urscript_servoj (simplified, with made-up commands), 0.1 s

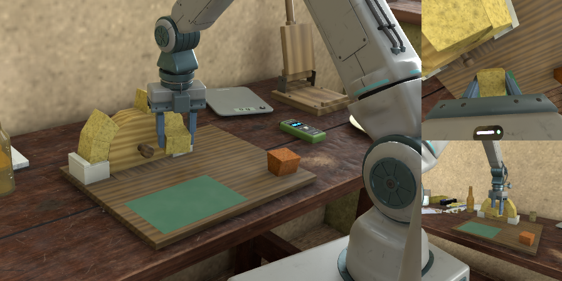R joints -6 36 3 98 -5 45 25, 589 68 102, 2 -2 -100, -24 -97 2, 51. Torso joints 463. Camera -338 581 569, 77 -50 -40, -52 -85 5
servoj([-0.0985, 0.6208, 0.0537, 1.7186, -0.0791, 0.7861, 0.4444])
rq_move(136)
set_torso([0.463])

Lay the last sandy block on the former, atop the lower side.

servoj([-0.1682, 0.5660, -0.0106, 1.7088, -0.0902, 0.8248, 0.6021])
rq_move(154)
